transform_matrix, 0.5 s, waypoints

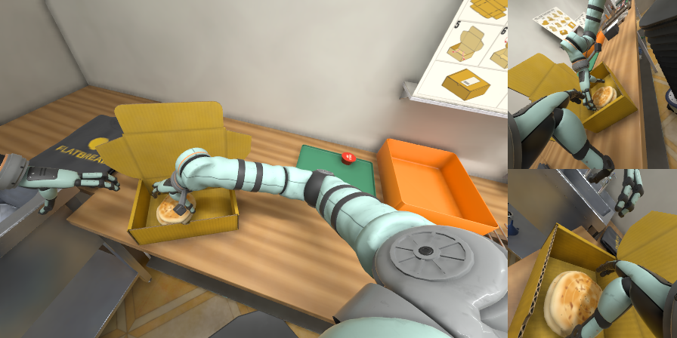R 510 -53 878, 1 0 -100, 82 57 0, 81, tips 12 -22 97, 18 100 98, 4 101 99. L 542 119 967, -1 -8 -100, 8 99 -8, 81, tips 13 31 89, 18 -110 90, 4 -110 91. Base. Head -32 40. Camera 130 -45 1372, 56 -41 -72, -52 -85 7
right matrix: -0.572 0.820 0.006 0.510 0.820 0.572 -0.002 -0.053 -0.005 0.003 -1.000 0.878; gripper: 0.081; thumb: 0.012 -0.022 0.097; index: 0.018 0.100 0.098; middle: 0.004 0.101 0.099
left matrix: -0.997 0.079 -0.007 0.542 0.080 0.993 -0.084 0.119 0.001 -0.085 -0.996 0.967; gripper: 0.081; thumb: 0.013 0.031 0.089; index: 0.018 -0.110 0.090; middle: 0.004 -0.110 0.091
base: 0.000 0.000 0.000
head: -0.558 0.697

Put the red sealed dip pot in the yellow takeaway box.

right matrix: -0.573 0.819 0.005 0.484 0.819 0.573 -0.003 -0.114 -0.005 0.003 -1.000 0.942; thumb: 0.013 -0.022 0.097; index: 0.018 0.101 0.097; middle: 0.004 0.101 0.098
left matrix: -0.997 0.079 -0.007 0.542 0.080 0.993 -0.083 0.119 0.000 -0.083 -0.997 0.967; index: 0.018 -0.110 0.089
